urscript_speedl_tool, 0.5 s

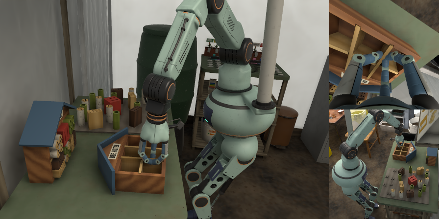R -5 509 692, -3 100 2, -3 2 -100, 3, tips 0 -11 146, 6 7 144, -5 7 143. Base. Camera 581, 3 43 90, 100 -7 0

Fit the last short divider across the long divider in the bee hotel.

speedl(in_tool([0.001, -0.001, 0.002, 0.00, 0.00, 0.00]), a=5)
rq_move(237)
set_thumb([0.000, -0.043, 0.021])
set_index([0.041, 0.030, 0.027])
set_middle([-0.041, 0.028, 0.027])
set_base([0.000, 0.000, 0.000])
